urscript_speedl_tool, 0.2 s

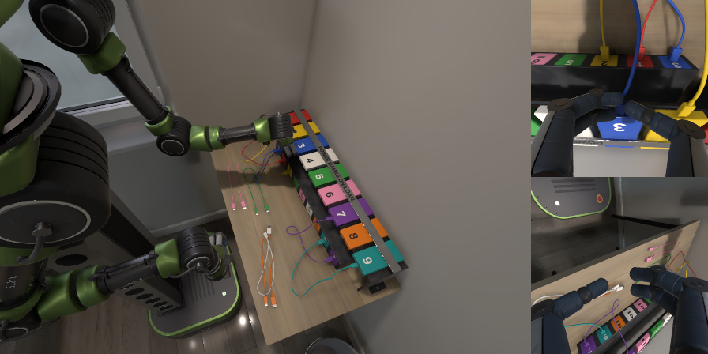R -122 789 273, 5 81 58, -28 -55 79, 25, tips 0 -22 129, 12 20 130, -12 20 131. L 112 780 684, 34 94 8, -25 0 97, 4, tips 0 14 129, 12 -4 130, -12 -10 130. Base. Camera 910, 1 82 58, 100 -1 0

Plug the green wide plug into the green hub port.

speedl(in_tool([0.000, 0.000, 0.000, 0.00, 0.00, 0.00]), a=5) # right
rq_move(205) # right
set_thumb([0.000, 0.000, 0.000]) # right
set_index([0.000, 0.000, 0.000]) # right
set_middle([0.000, 0.000, 0.000]) # right
speedl(in_tool([0.010, 0.000, -0.006, 0.00, 0.00, 0.00]), a=5) # left
rq_move(255) # left
set_thumb([0.000, 0.000, 0.000]) # left
set_index([0.000, 0.000, 0.000]) # left
set_middle([0.000, 0.000, 0.000]) # left
set_base([0.000, 0.000, 0.00])
